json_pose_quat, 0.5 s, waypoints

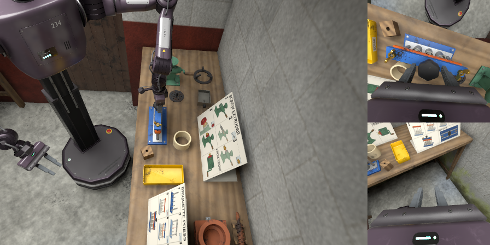R 355 -266 216, 66 26 -71, 38 -93 0, 31. L 397 292 203, 0 0 -100, -83 56 0, 66. Base. Camera 906 -224 1162, -30 47 -83, 73 67 12
{"right": {"position": [0.355, -0.266, 0.216], "rotation": [0.073, -0.907, -0.177, -0.376], "gripper": 0.031}, "left": {"position": [0.397, 0.292, 0.203], "rotation": [0.001, -0.471, 0.882, -0.001], "gripper": 0.066}, "base": [0.000, 0.000, 0.000]}

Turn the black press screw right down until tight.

{"right": {"position": [0.354, -0.266, 0.216], "rotation": [0.074, -0.906, -0.181, -0.376]}, "left": {"position": [0.397, 0.292, 0.204], "rotation": [0.000, -0.595, 0.804, 0.000]}, "base": [0.000, 0.001, 0.000]}
